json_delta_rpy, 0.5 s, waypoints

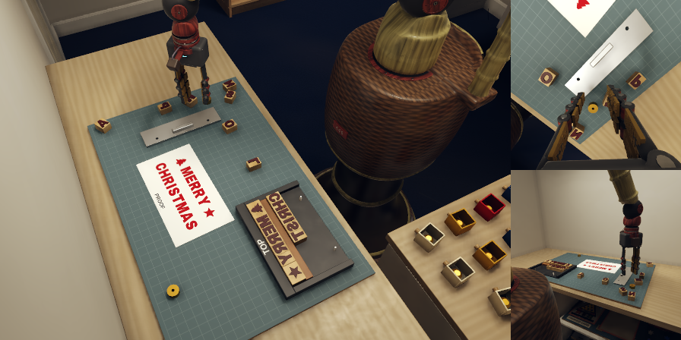R 518 -258 77, 0 1 -100, 68 -73 -1, 44. Base. Camera 821 562 887, -31 -51 -80, -86 52 0

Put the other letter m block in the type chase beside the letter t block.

{"arm": {"position": {"x": 1.7, "y": -47.7, "z": -14.0}, "rotation": {"roll": -0.4, "pitch": 0.0, "yaw": -21.9}}, "base": {"forward": 0.8, "left": -0.2, "turn_left": 0.0}}
